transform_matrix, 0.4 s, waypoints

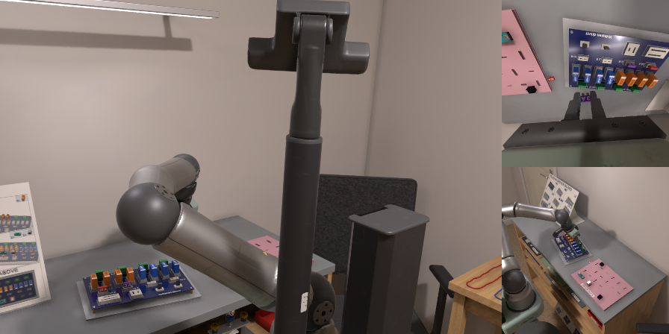R 476 73 126, 35 0 -94, 0 100 0, 18. Base. Camera -531 622 625, 75 -61 -25, -62 -78 4
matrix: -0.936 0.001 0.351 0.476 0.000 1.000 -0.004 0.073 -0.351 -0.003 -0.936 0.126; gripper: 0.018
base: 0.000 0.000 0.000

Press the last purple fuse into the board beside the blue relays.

matrix: -0.779 0.200 0.594 0.443 0.161 0.980 -0.118 0.132 -0.605 0.004 -0.796 0.084; gripper: 0.000
